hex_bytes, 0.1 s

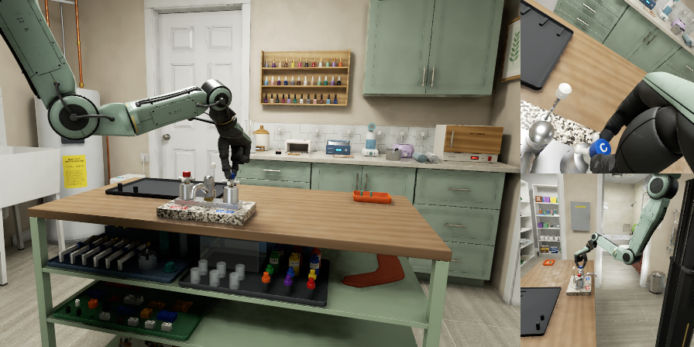R -86 177 1047, 0 100 1, 43 -1 90, 10, tips 19 35 149, 21 73 151, 8 54 76, -13 52 68. Base. Camera 1143, 0 17 99, 100 -2 0

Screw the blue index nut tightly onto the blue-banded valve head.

7FC8018008017E697AFFF800800800800800800800800800800800800800800800
